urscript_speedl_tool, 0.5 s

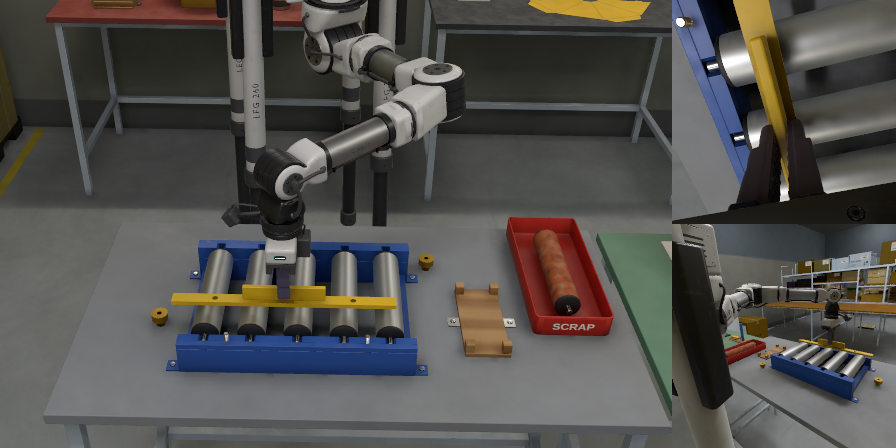R -76 863 1077, 0 100 1, 1 -1 100, 7. Base. Camera 989, 1 56 83, 100 -1 0

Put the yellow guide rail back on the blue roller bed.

speedl(in_tool([-0.043, -0.136, 0.001, 0.00, 0.00, 0.00]), a=5)
rq_move(254)
set_base([0.000, 0.000, 0.000])
